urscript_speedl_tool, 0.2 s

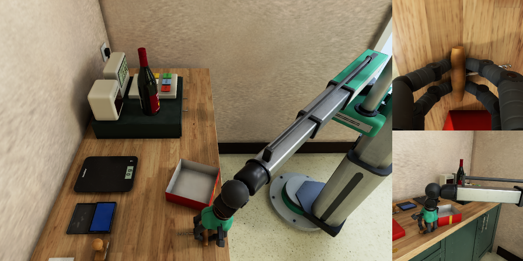R 40 795 330, -27 96 -1, -96 -27 -2, 14, tips 18 -14 144, 18 17 146, -18 16 146, -18 -14 145. Camera 811, 1 70 71, 100 -1 0

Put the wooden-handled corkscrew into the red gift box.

speedl(in_tool([0.002, 0.002, -0.020, -0.24, 0.01, 0.03]), a=5)
rq_move(255)
set_thumb([0.000, 0.000, 0.000])
set_index([0.000, 0.000, 0.000])
set_middle([0.000, 0.005, 0.001])
set_ring([0.000, 0.000, 0.000])
